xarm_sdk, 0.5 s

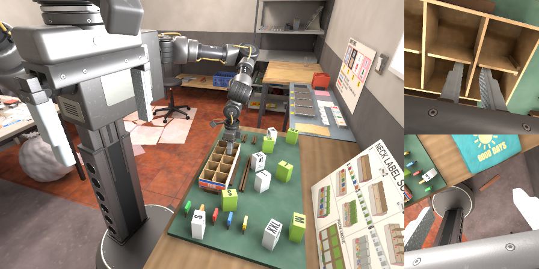R 520 -362 513, 0 0 -100, 0 -100 0, 110. L 408 282 59, 0 0 -100, -22 98 0, 24. Base. Camera 746 -505 648, -46 73 -51, 85 52 -1
right.set_servo_cartesian([519.7, -361.6, 512.9, 180.0, 0.0, 0.0])
right.set_gripper_position(850)
left.set_servo_cartesian([407.9, 281.9, 59.4, 180.0, -0.2, -167.5])
left.set_gripper_position(185)
base.move(0.0, 0.0, 0.0)

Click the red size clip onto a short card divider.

right.set_servo_cartesian([519.6, -361.4, 512.9, 180.0, 0.0, 0.0])
left.set_servo_cartesian([416.2, 256.3, 113.4, 180.1, -0.3, -161.1])
base.move(0.1, 0.0, 0.0)
